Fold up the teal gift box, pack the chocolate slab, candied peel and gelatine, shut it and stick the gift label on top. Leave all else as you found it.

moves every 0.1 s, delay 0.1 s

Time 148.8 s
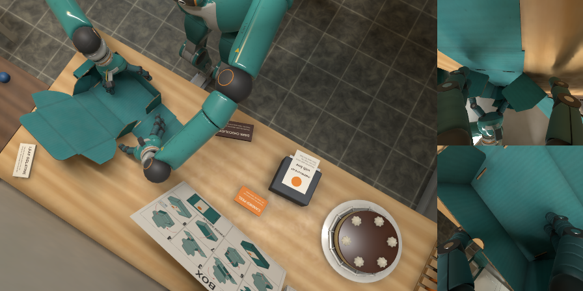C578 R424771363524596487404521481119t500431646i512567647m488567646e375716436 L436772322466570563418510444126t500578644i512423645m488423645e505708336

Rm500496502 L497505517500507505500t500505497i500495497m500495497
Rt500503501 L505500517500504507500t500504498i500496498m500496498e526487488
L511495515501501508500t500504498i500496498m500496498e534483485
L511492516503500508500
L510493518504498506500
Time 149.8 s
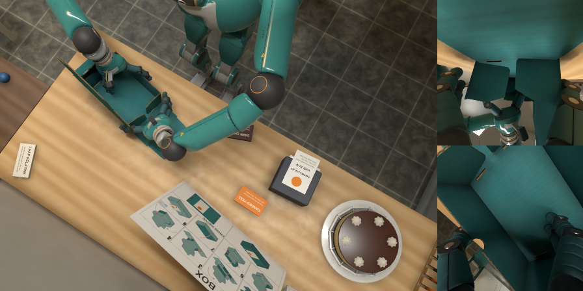C578 R424771363524596487404521481118t500432646i512567647m488567647e375716436 L439770339448557564422498438126t500588637i512416641m488416641e531701328

L493500505502492502500t500498501i500505503m500506503
L493498497m500503501
L493498494500501501500
Rt500499500 L495498496t500494504m500507503
Rt500498500 L497499498t500493504
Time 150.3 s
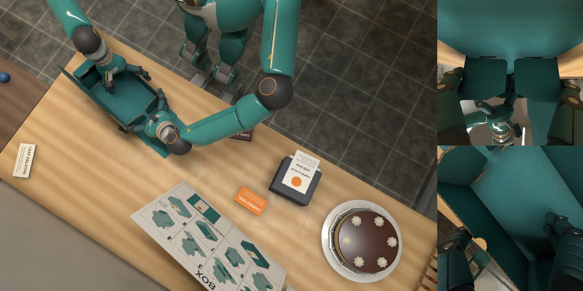C578 R423771363523596487404521482116t500434646i512567647m488566647e375716436 L437770339441554560427498431126t500588638i512419643m488415640e532703328

Rm500497501 L497499499499500500500m500505503
Lt500496502i500503501
hold
hold
R500502502501502496500
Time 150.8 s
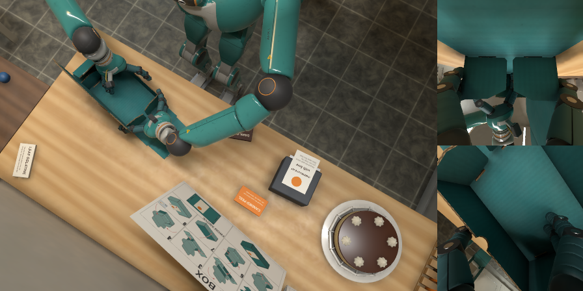C578 R424771363523596487404521482118t500432646i512567647m488567646e375716436 L437769339441554560427497431126t500584640i512420643m488417641e532702328

R499494502501504496500t500505500i500496500m500494501
R499474502t500512500i500488500m500487500 L498500499i500504502m500505503
R500456501t500512500 Lt500497502i500502501m500505503
R500457502499504499500i500489500m500490500 Lt500496503i500503502m500506503
R498470503499509499500t500505500i500488500m500489500 Lt500494503i500504502m500507503
